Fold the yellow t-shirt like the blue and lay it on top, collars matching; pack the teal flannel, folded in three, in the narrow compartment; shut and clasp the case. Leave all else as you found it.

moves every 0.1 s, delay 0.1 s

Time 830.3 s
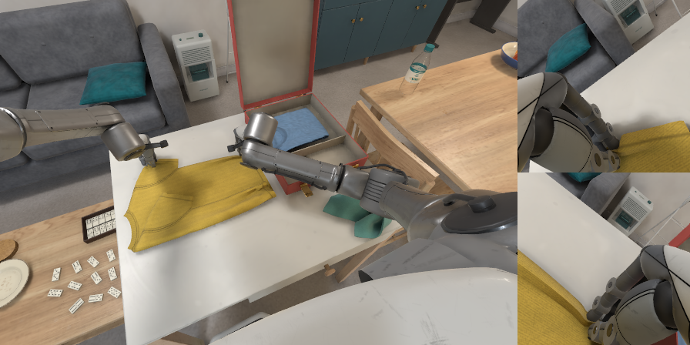C553 R487666397500600500462500592000t517542635i526556636m506557636r489551631e572620327 L409666388500600500539501408000t517460635i525444636m507445636r489447631e396559303 E476553

Rt501507498i498494498m500497498 Lt501492497m499505498
Rt502514496i498491497m500496498 Lt502485495i498508497m499509498
Rt503521493i497488495m500495497 Lt502480492i497510496m499510497
Rt503522492i497487495m499494497 Lt502479493
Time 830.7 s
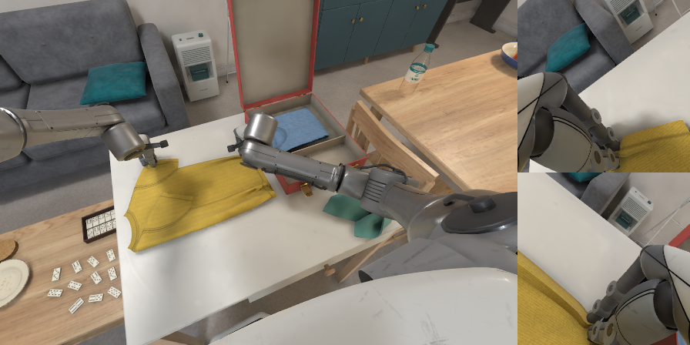C553 R487666397500600500461500592000t517541635i525555636m507556636r489551631e572620327 L409666388500600500539500408000t517460635i525447635m507447636r489449631e396559303 E476553

Rt502521492 Lt502479492i498509496
R500503499t502521493 Lt502479492
Rt502521492 Lt502479492
Rt502521492 Lt502478492
Rt502521492 L501502497t503478492
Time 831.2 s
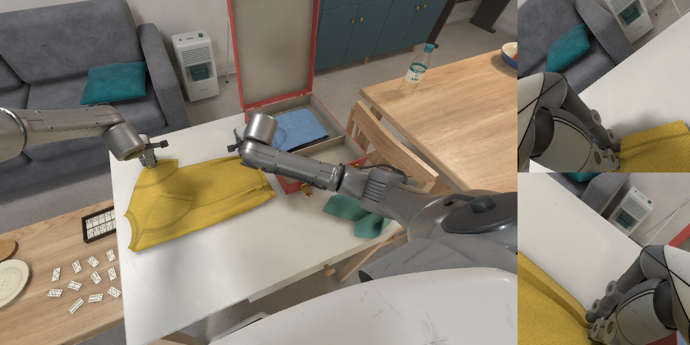C553 R487666397500600500461500592000t517542635i526554636m506556636r489551631e572620327 L409666388500600500539500408000t517460635i525448635m507447636r489449631e396559303 E476553

R501502498t502521492 L501500497t503478492
R501501498501501501500t502521492 L502496496501500500500t503478492
R501499497502501501500t502521492 L502490494t503478492
R501496496503500501500t502521492 L504483491502500501500t503478492
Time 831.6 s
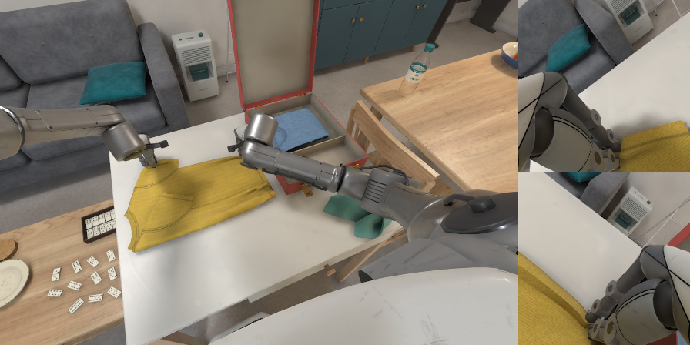C553 R487666396499600501462499593000t517542635i526554636m506556636r489551631e573621325 L410665387500600501539501408000t517460635i525448635m507447636r489449631e395556302 E476553

R502494495504500501500t502521492 L505478488503500501500t503478492
R502492494504500502500t502521492 L506476485503500501500t503478492
R502492494504500502500t502521492 L507476483503500501500t503478492
R502492494504500501500t502521492 L508478482503500502500t503478492
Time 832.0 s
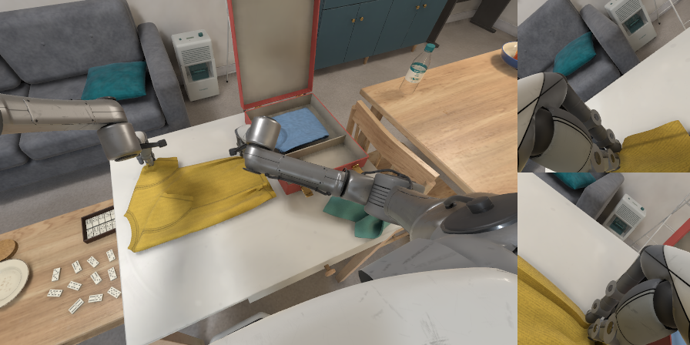C553 R488664395497600506462494592000t517542635i526554636m506556636r489551631e575622324 L411657383498600505539505408000t517460635i525448635m507447636r489449631e393548301 E476553

R502493493504500501500t502521492 L509480480503500502500t503478492
R502493493504500502500t502521492 L510482479502500501500t503478492
R502494492504500502500t502521492 L510483478502500501500t503478492
R503494492504500501500t502521492 L511486476503500502500t503478492
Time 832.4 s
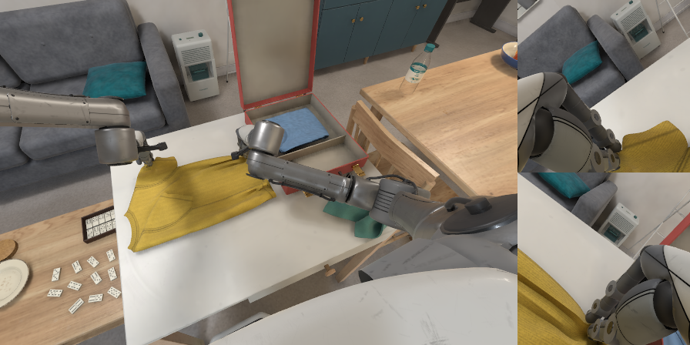C553 R488661393495599512462487592000t517542635i526554636m506555636r489551631e578623320 L416648374496599510538511408000t517460635i525448635m507447636r489449631e388538298 E476553

R503495492504500501500t502521492 L511488475503500502500t503478492
R503496492503500502500t502521492 L511490475502500501500t503478492
R503496491504500502500t502521492 L511493475502500501500t503478492
R504497491504500501500t502521492 L512495474503500501500t503478492
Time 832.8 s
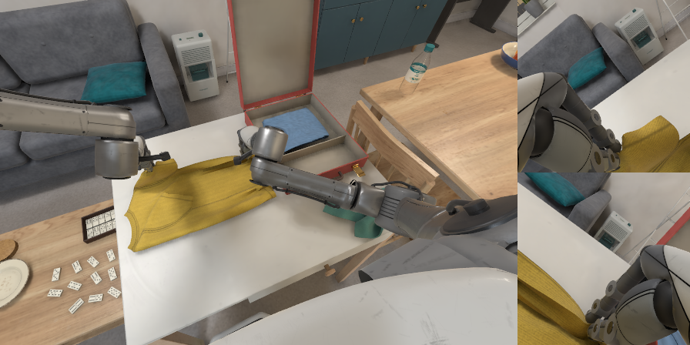C553 R490660390493598517463481591000t517542635i526554636m506555636r489551631e581625316 L420644365494599514538515409000t517460635i525448635m507447636r489449631e385535296 E476553

R503497491504500501500t502521492 L513497473503500501500t503478492
R503498491504500502500t502521492 L512499473503500502500t503478492
R503499490504500502500t502521492 L512502473503500502500t503478492e503506503
R503500490504500502500t502521492 L512505474503500501500t503478492
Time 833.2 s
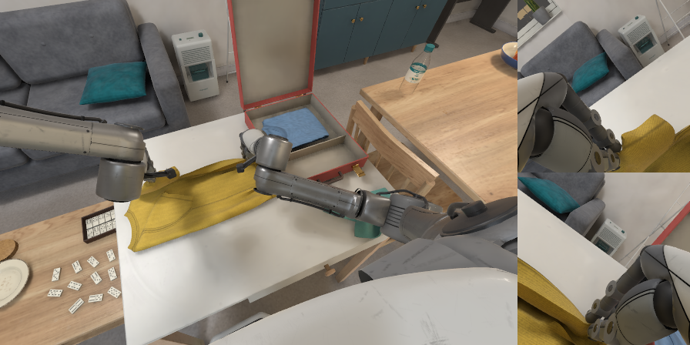C553 R491659387490597523463475590000t517542635i526554636m506555636r489551631e583627312 L425644354492598519538521410000t517460635i525448635m507447636r489449631e385536295 E476553

R503500490504500502500t502521492 L512507475503500501500t503478492
R503501491504500502500t502521492 L511510475503500502500t503478492
R503502491505500501500t502521492 L511512476503500502500t503478492
R503504492505500501500t502521492e505505489 L511515477503500501500t503478492
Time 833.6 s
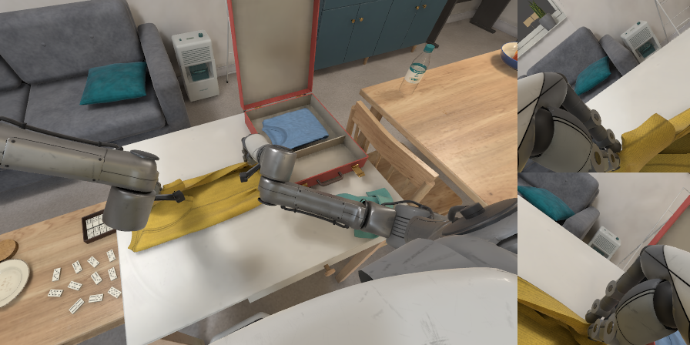C553 R492660384488595529464469588000t517542635i526554636m506555636r489551631e585629306 L430647345490597524537525411000t517460635i525448635m507447636r489449631e386542297 E476553

R503505492505500502500t502521492e505505489 L510518479503500501500t503478492
R503506493504500502500t502521492 L509520481504500502500t503478492
R503506493504500502500t502521492 L507521483504500502500t503478492e523517514
R502506494504500502500t502521492 L506521486503500501500t503478492e536506521
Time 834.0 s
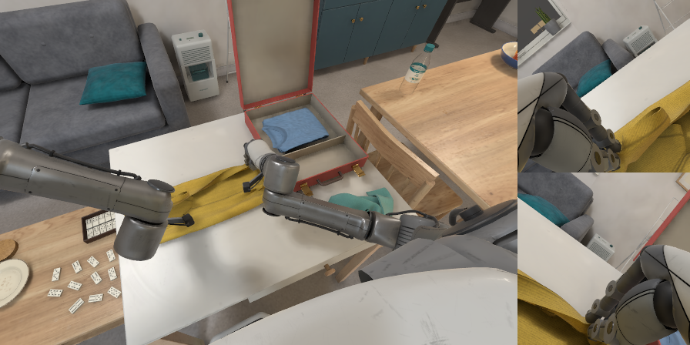C553 R493662382486593535465463586000t517542635i526554636m506555636r489551631e588631301 L433655337489595528537530412000t517460635i525448635m507447636r489449631e390551300 E476553

R501506495504500502500t502521492 L505517490502500501500t503478492e539501521
R501504497503500501500t502521492 L503513493502499502500t503478492e528503515
R501503498502500501500t502521492 L501508496t503478492e518503509
Rt502521492 L500505497t503478492e511502505
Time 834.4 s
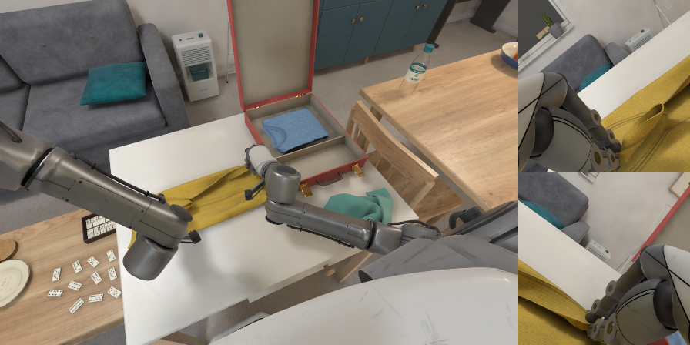C553 R493664380484591538466459584000t517542635i526554636m506555636r489551631e587633297 L434661335487594531536534413000t517460635i525448635m507447636r489449631e402552306 E476553

Rt502521492 Lt503478492
Rt502521492 Lt503478492
Rt502521492 Lt503478492
Rt502521492 Lt503478492
Rt502521492 Lt503478492
R499498499497500498500t502518493i496490496m500496497r500502500 L499499499498500499500t502481494i498506498m500504497r500498500
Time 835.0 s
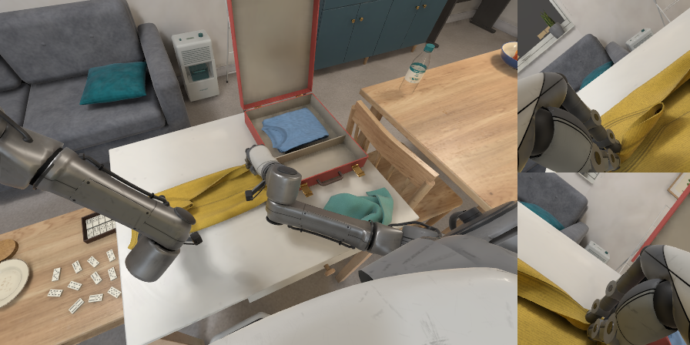C553 R493664380484591539466458584000t517542635i526554636m506555636r489551631e587633297 L434662335487594531537534413000t517460635i525448635m507447636r489449631e403552307 E476553

R499498500491500496500t500506497i499504501m501504499r500510501 L499499499493500497500t500493497i500495501m500495499r500491501
R499498500487500494500t498492499i500514501m501513500r500517501 L499498500489501495500t499506498i501484501m500485499r500483501
R499498498485500493500t498487499i500518500m500516500r500520501 L500498499488501494500t498512499i500485500m499486500r500479501
R499497497484500493500t498485500i499512498m500513500r500512499 L500498498487500494500t498514500i500482499m500485500r500487499
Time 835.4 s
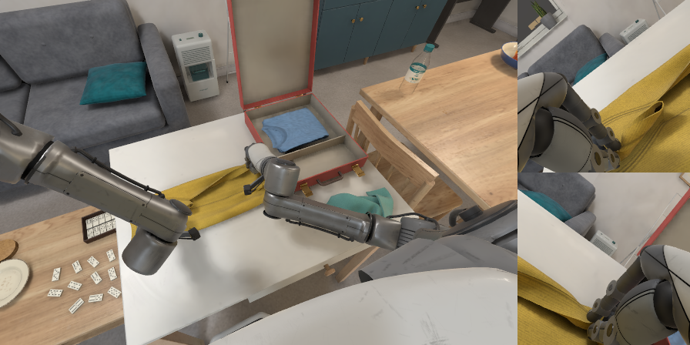C553 R493664380489596526464471589007t517540634i525561637m507564635r489564632e586629305 L434662334491597521537523410006t517461633i525440637m507438635r489436632e400546306 E476553

R500496497484500493500t499492500i499508499m500506500 L500498497487500495500t499508501i500490499m500492500
R500496496484500493500 L500498496487500495500i500496500
R500497496484500493500r500501500e490486527 L501498496488500494500
R500497496484500493500 L501498496488500494500
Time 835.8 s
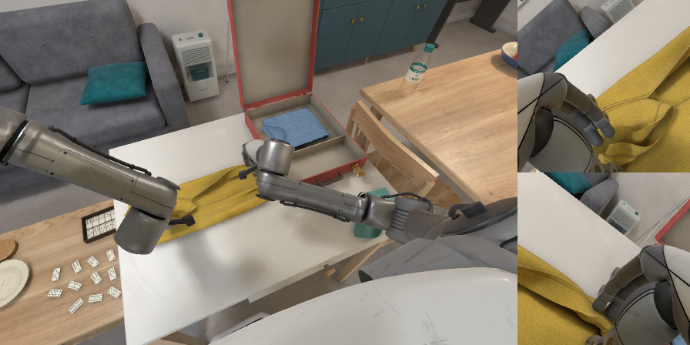C553 R494663378498600504462496592028t515528634i524572636m507573635r489573631e583625315 L435662332498600503538503408029t515472634i525427635m507427635r489427631e398540304 E476553

R501497496484499493500 L500498496487500495500
R502497494487499494500 L501499495489500495500
R502497492491500496500 L502499494493500497500
R503498491495500498500 L503499492496500498500
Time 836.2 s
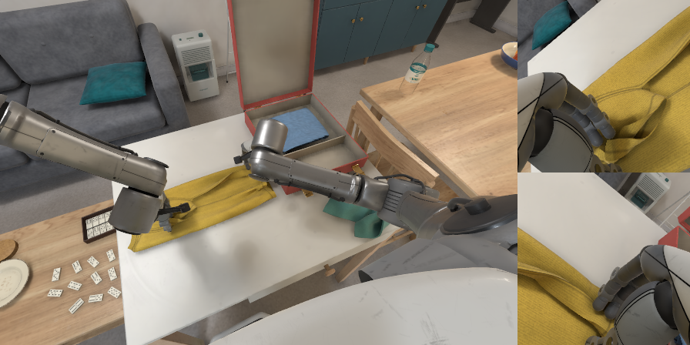C553 R495663375507598484462517591028t515528634i525573636m507573635r489573631e580621321 L436662330506599487538486409028t515472634i525428636m507427635r489427631e398535304 E476553

R504497490496500498500 L504499490497501499500
R505498489497500498500 L504499489497500498500
R504498488496500498500 L504499489497500498500
R504499487 L503499488
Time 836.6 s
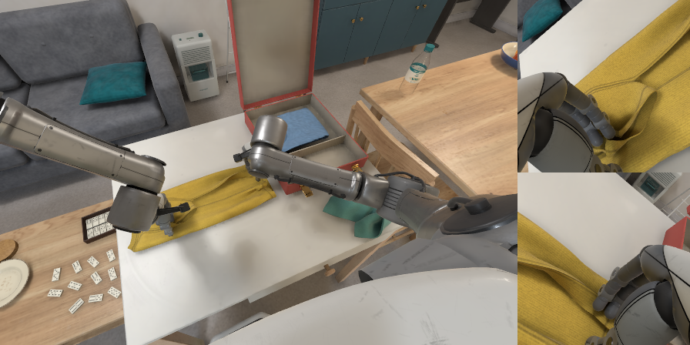C553 R496662372509597479463523590028t515528634i525573636m507573635r489573631e581621322 L437662327507598483537482409028t515472634i525428636m507427635r489427631e398534304 E476553

R504498487 L504499487499500500500e504499502
R505499487 L505499487e503499502
R505498486 L505498487
R505499487 L505498487
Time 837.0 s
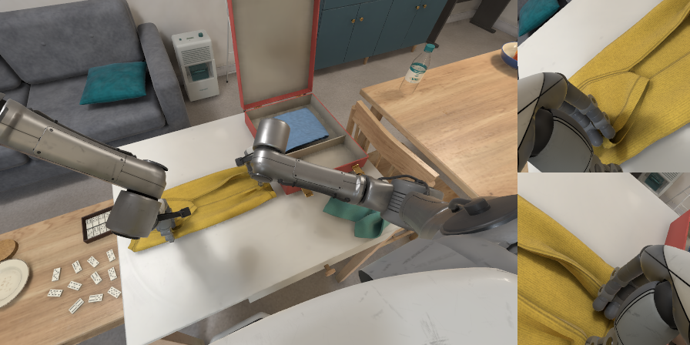C553 R499662366510597477463525589028t515528634i525573636m507573635r489573631e584622319 L439661322508598481537480410028t515472634i525428636m507427635r489427631e398534304 E476553

R504499489 L504498488
R502497492500498500500 L504497489500501500500
R501492493501493501500 L503495491500503500500
R501489495503490501500 L503493492500504500500
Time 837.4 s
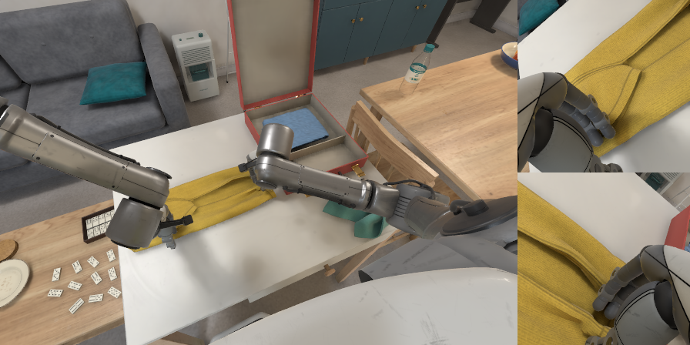C553 R500662363510597477461525589028t515528634i525573636m507573635r489573631e586622317 L441660318508598481537480409028t515472634i525428636m507427635r489427631e398534304 E476553

R501487496503489501500 L502491493500504500500
R500487497503487502500 L502490494500504500500
R499490500502484503500 L502489496500504500500
R498492502502482503500 L502488497500504500500
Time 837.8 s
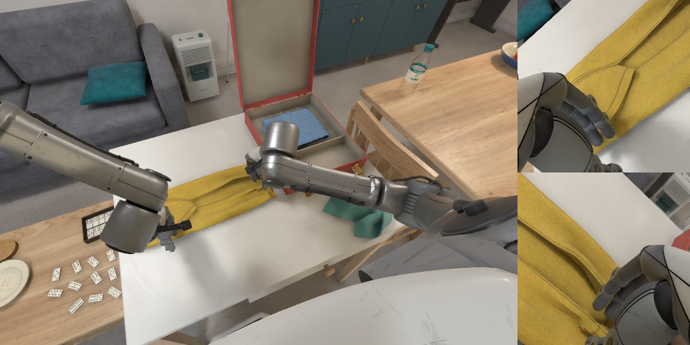C553 R500657362511598484445520581028t515528634i524573636m507573635r489573631e591618319 L442657316506598481531480407028t515472634i525428636m507427635r489427631e398531303 E476553

R497493505502481503500 L503488499500505500500
R496493507502481503500 L504487502500506500500
R496494509502482503500 L507487504501507500500
R496495510502482503500 L509486506501507500500
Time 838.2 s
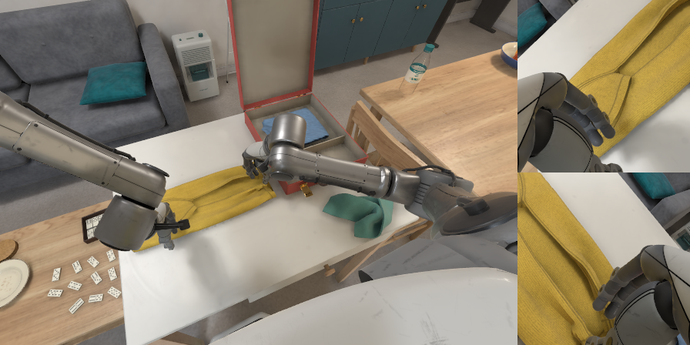C553 R499655365511599489425516564028t515528634i524573636m507573635r489573631e595612323 L444652316505598481524480405028t515472634i525428636m507427635r489427631e399525303 E476553

R495495511502482503500 L511486507501507500500
R495495511502482503500 L512486508501506500500e513484502
R494496511501481503500 L513486509501506500500
R495497510502481503500 L512487509501506500500
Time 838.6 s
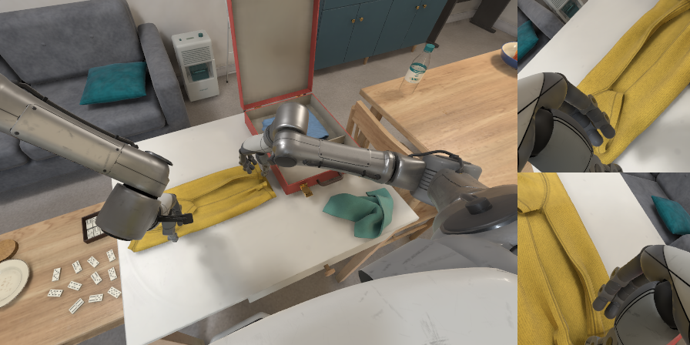C553 R497653370510599495410511542028t515528634i524573636m507573635r489573631e596605328 L448646320503598482515482403028t515472634i525428636m507427635r489427631e404519304 E476553

R495497509502482503500 L511489509501507500500
R497498508501483503500 L510490509501506500500
R497498508500483503500 L510491508501506500500
R497500508500483502500 L509492509501505499500
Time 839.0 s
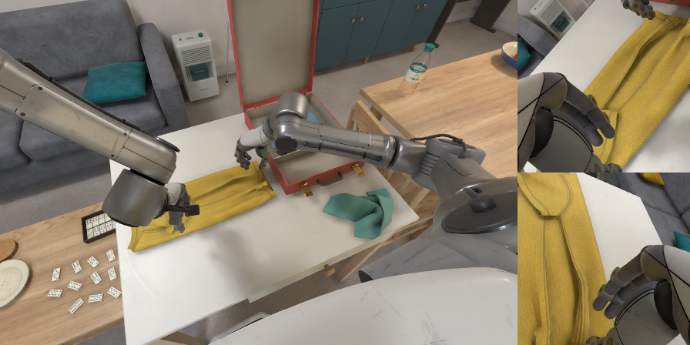C553 R495653374507600499402507518028t515528634i524573636m507573635r489573631e595599333 L453642324501599483506483402028t515472634i525428636m507427635r489427631e409514304 E476553

R498500507500484502500 L509493509500505499500
R498500507500484502500 L508493509500505500500
R499502507500484502500 L508494509500505500500
R499503507500483502500 L508494510500504500500
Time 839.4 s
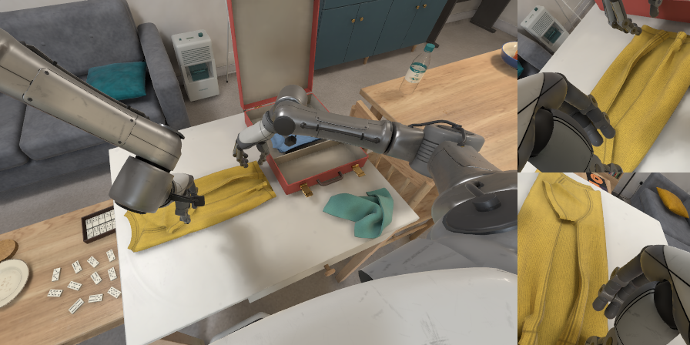C553 R495653377504600500400504494028t515528634i524573636m507573635r489573631e592595338 L457639328500599483499483401028t515472634i525428636m507427635r489427631e413511304 E476553

R499503507500483502500 L507495511500504500500
R499503507500484502500 L507495511500505500500e514494502
R499504506500484501500 L507497511500505499500e514495502
R499504504499487501500 L506497509501504499500
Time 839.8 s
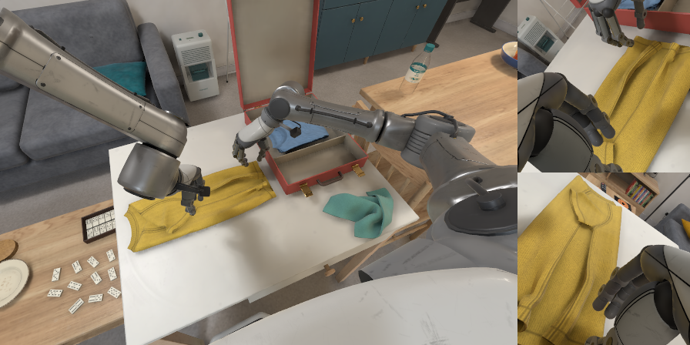C553 R494655380501600501404501473028t515528634i524573636m507573635r489573631e589594341 L460638332498598482493482402028t515472634i525428636m507427635r489427631e416509305 E476553

hold
hold
L499499498500500500500
hold
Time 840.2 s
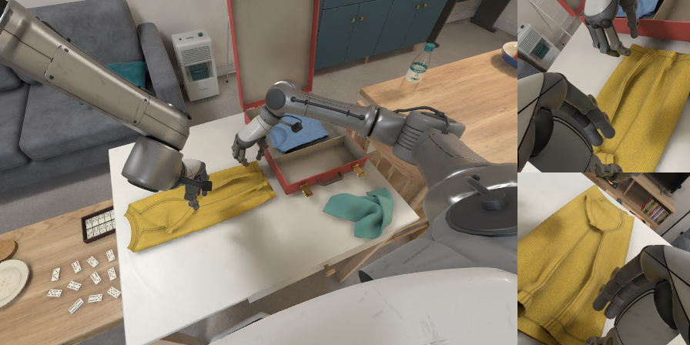C553 R494656382500600500407500462028t515528634i524573636m507573635r489573631e586594342 L461637335499599483490483402028t515472634i525428636m507427635r489427631e419508305 E476553

R500499499
L502500499
L504500500500502500500
L509501503501504500500
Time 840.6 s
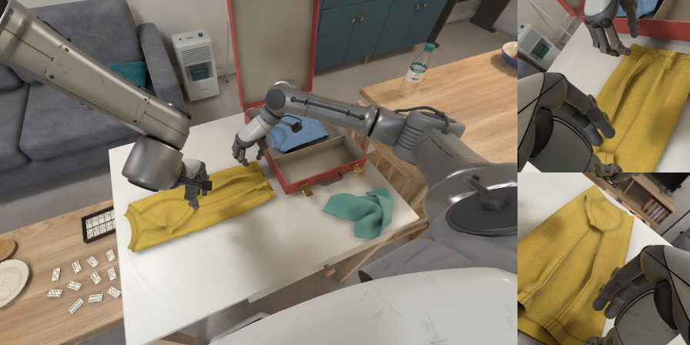C553 R494656382500600500407500463028t515528634i524573636m507573635r489573631e586594342 L462637335498598483490483402028t515472634i525428636m507427635r489427631e420508305 E476553

R500500499 L515502506502506499500
R500501499 L522503509502509499500
R499501499 L528504512503512499500
R499501499 L531505513504514499500
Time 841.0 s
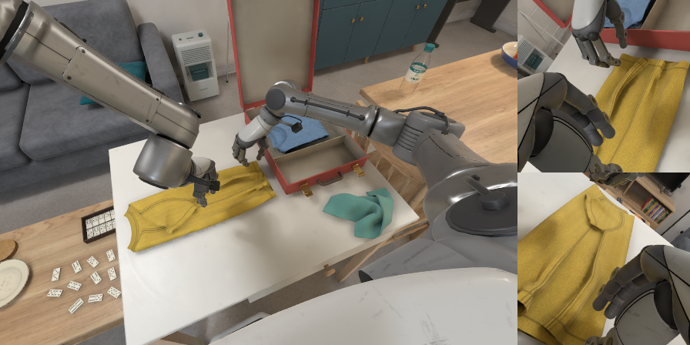C553 R494657382500600500407500463028t515528634i524573636m507573635r489573631e585594342 L469639339497599485479485403028t515472634i525428636m507427635r489427631e426510307 E476553

R499501499 L531507512504514498500e513516508
R499502499 L529507512503514498500e504521508
L527508512503514498500e496525507
R499501499 L525508512504515498500e496528507
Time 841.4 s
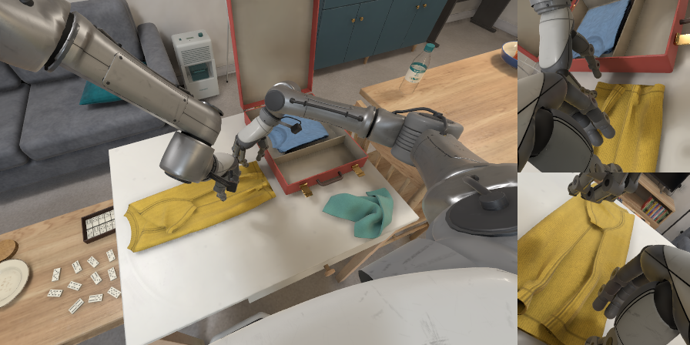C553 R494658382500600500407500463028t515528634i524573636m507573635r489573631e584595342 L481642344496599490460489409028t515472634i525428636m507427635r489427631e429518310 E476553

R499501499 L524509510504515498500e500525506
R500502499 L525511511504514498500e505524506
R500503498 L527515512503511498500e515526507
R500503499 L528519513503510498500e525525507
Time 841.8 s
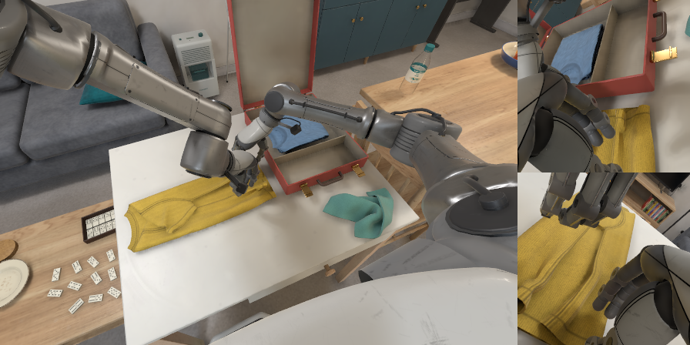C553 R494659382500600500407500463028t515528634i524573636m507573635r489573631e585595342 L492646350497600495442494419028t515472634i525428636m507427635r489427631e432527313 E476553

R499503499 L527523513503509498500e532524506
R499503499 L523525510503509497500e530524504
R499503499 L517523507502507497500e523525503
L509519504502505498500e512523502
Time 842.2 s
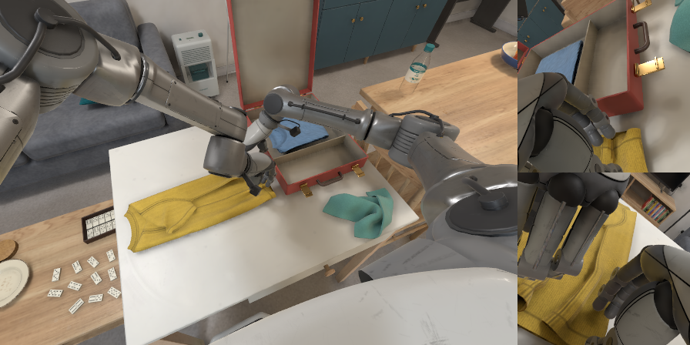C553 R493661382500600500407500463028t515528634i524573636m507573635r489573631e583596342 L503656355499600498432498427028t515472634i525428636m507427635r489427631e443536314 E476553

R499500499 L504512503502504499500e507516501
L501507500
L500502499
hold
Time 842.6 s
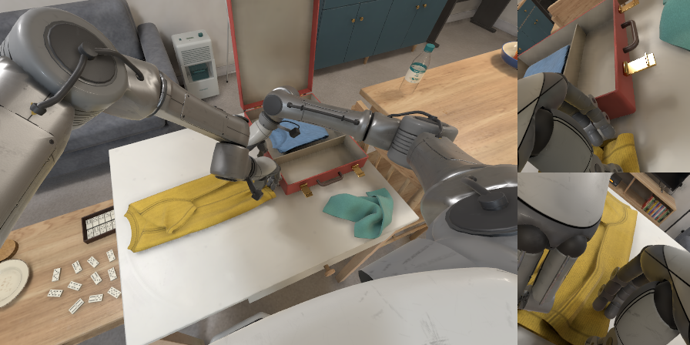C553 R493661382500600500407500463028t515528634i524573636m507573635r489573631e583596342 L505661357500600499428500430028t515472634i525428636m507427635r489427631e445540315 E476553

R500499499
hold
hold
hold
L499499496
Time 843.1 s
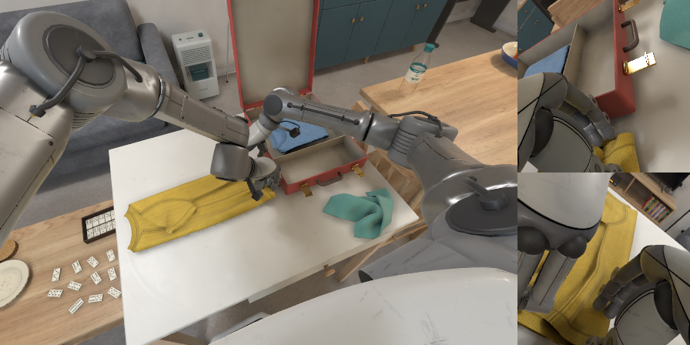C553 R493662382500600500407500463028t515528634i524573636m507573635r489573631e583596342 L505662357500600500428500430028t515472634i525428636m507427635r489427631e444541315 E476553

hold
hold
hold
R499501498t500498500i500502500m500502500r500502500 L499502497t500502500i500497500m500498500r500497500
R498505497 L498506496
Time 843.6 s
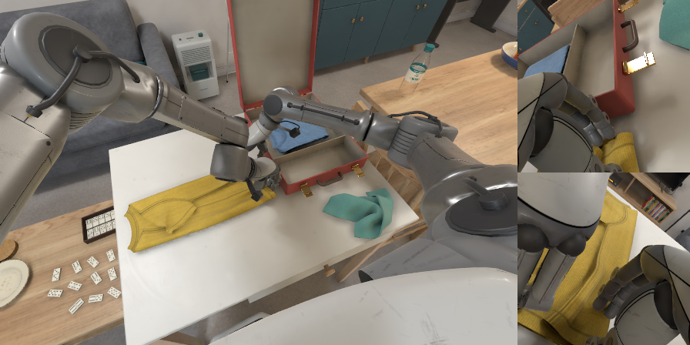C553 R493662382500600500407500463028t515528634i524573636m507573635r489573631e583596342 L505662356500600500428500430028t515472634i525428636m507427635r489427631e443541315 E476553

R497506496m500502500r500502500 L497509496m500498500
R496505496 L496509496
R497502497 L497504496
L498499497
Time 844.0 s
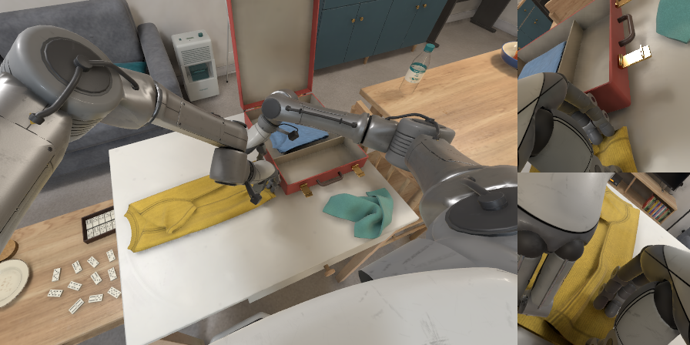C553 R492664381500600500407500463032t515527634i525575636m507575635r489576631e582598341 L504665356500600500428500430032t515473634i525425636m507425635r489424631e440545315 E476553

hold
R500500499 L500500498
R500501499 L500502498
R499502498 L499502497
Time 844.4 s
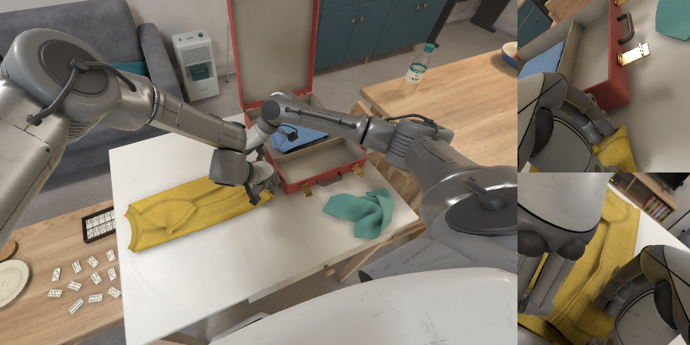C553 R492665381500600500407500463032t515527634i525575636m507575635r489576631e582598341 L504665356500600500428500430033t515473634i525425636m507425635r489424631e441545315 E476553

R499502498 L499502497
hold
hold
R500500499 L500501498
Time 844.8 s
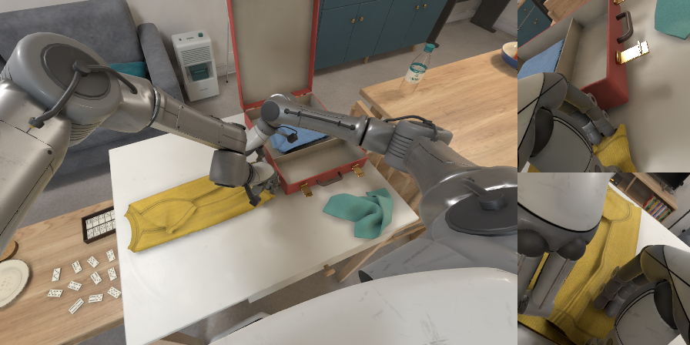C553 R492665381500600500407500463032t515527634i525575636m507575635r489576631e582598341 L504666356500600500428500430033t515474634i525425636m507425635r489424631e440546315 E476553

hold
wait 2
R499499499t500503500i500496500m500497500r500497500 L499501497t501495500i500504500m500503500r500503500
R497500498t501505500i500494500m500495500r500495500 L498501496t501494500i500505500m500504500r500505500
R496501497m500495500 L497501495t501494500i500505500m500504500
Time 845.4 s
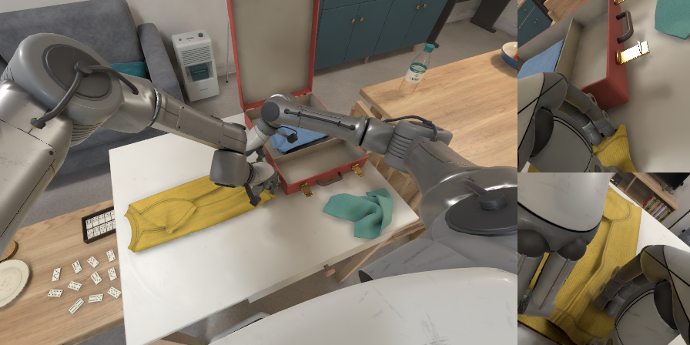C553 R492666381500600500407500463029t515528634i525573636m507573635r489574631e582598341 L504666356500600500428500430029t515472634i525427636m507427635r489426631e440546315 E476553

R496501497t501504500i500494500m500495500r500495500 L497501495t501495500i500505500m500504501r500505500
R496500497t501503500i500494500m500495500r500495500 L497501495t501495500i500505500m500504501r500505500
R496501497t501503500i500494500m500495500 L497502495t501495500i500506500m500505500r500505500
R496501497t501504500i500494499m500495500r500495500 L497502495t501495500i500506500m500505500r500505500
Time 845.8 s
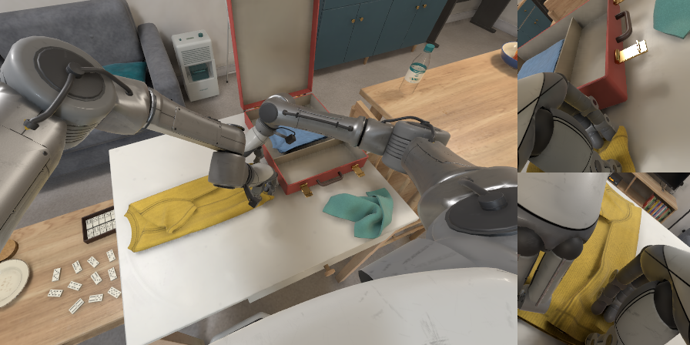C553 R491666381500600500407500463018t516532634i525566636m507567635r489568631e581599341 L503666355500600500428500430018t516466635i525433636m507432635r489432631e437547315 E476553

R496501497t501504500i500494499m500495500r500495500 L497502495t501494500i500506500m500505500r500505500
R496502497t501504500i500494500m500496500r500495500 L497502495t501494499i500506499m500505500r500505500
R496502497t501505500m500496500r500495500 L497502495t501494499i500507499m500505500r500505500
R496502497t501505500i500495500m500496500r500495500 L497502495t501494500i500506500m500505500r500505500
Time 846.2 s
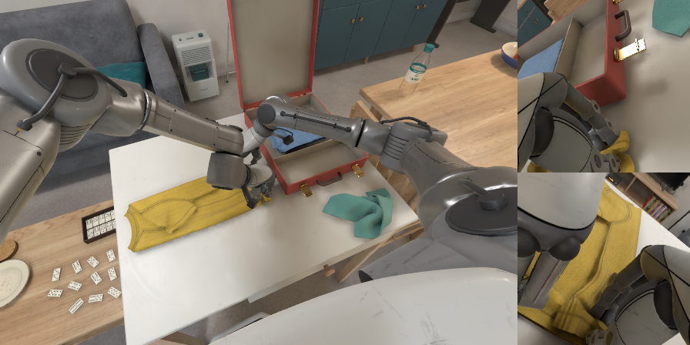C553 R489666380500600500407500463009t516535634i525559636m507560635r489562631e580599341 L502666354500600500428500430007t516462635i525439636m507437635r489438631e435548315 E476553

R496502497t501506500i500494500m500496501r500495500 L497502495i500506500m500505500r500505500
R497503498t500502499i500494499m500496500r500495500 L497502495t501493500i499508499m500506500r500505500
R498503498m500495500r500495500 Lt501495498i499505498m500502499r500506500
Rt501505499i500498499m500497500r500495500 Lt502487496i498509497m499504498r500506500
